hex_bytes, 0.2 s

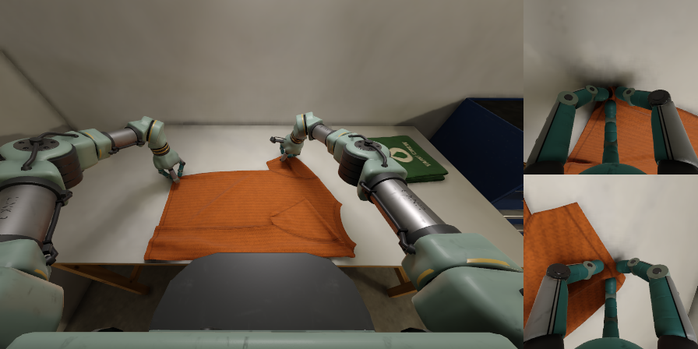R 111 575 636, -20 92 33, 52 -19 83, 21, tips 0 -20 143, 15 9 143, -15 9 143. L -366 579 501, 0 100 0, 50 0 87, 12, tips 0 16 143, 10 -6 142, -12 -7 142. Base. Head 0 48. Camera 1391, 0 75 67, 100 0 0

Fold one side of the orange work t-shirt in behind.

800800800800800800D938007EC81082280C8187DF816818800800800800800800E5F80081781782B7EB8207D77E6821800800800800800
